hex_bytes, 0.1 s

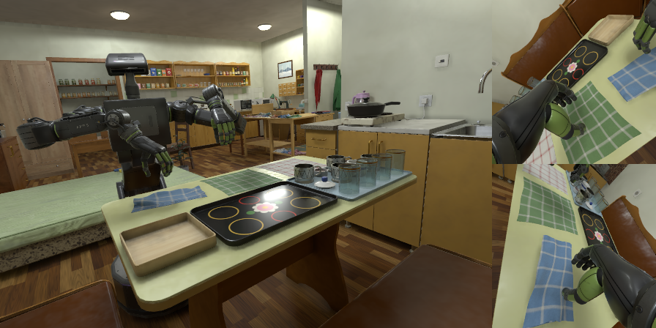R -334 224 894, -2 100 -2, 100 2 0, 54, tips 15 12 124, 21 82 125, 4 82 125, -12 82 122, -27 84 109. L -118 152 1066, -1 100 1, -43 -1 90, 52, tips 15 -14 124, 21 -81 125, 4 -81 125, -13 -81 122, -28 -83 109. Base. Camera 328, -2 23 97, 100 7 0

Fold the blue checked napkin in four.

7FC7FC80780180180E6D7800800800800800800800800800800800800800800800800800800800800800758800800800800800800800800800800800800800800800800800800
